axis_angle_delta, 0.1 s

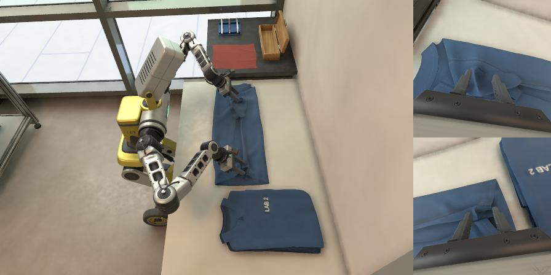R 460 -254 850, 69 -1 -73, -2 -100 0, 46. L 462 204 869, 66 -2 -75, -2 -100 0, 46. Base. Camera 372 -952 1959, -5 62 -78, 100 1 -6

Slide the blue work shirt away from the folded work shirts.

right position: -0.2 -0.1 2.6; rotation: -0.03 1.00 0.00 3.9
left position: 0.1 0.1 2.6; rotation: 0.06 1.00 0.00 2.8
base: 0.0 0.0 0.0
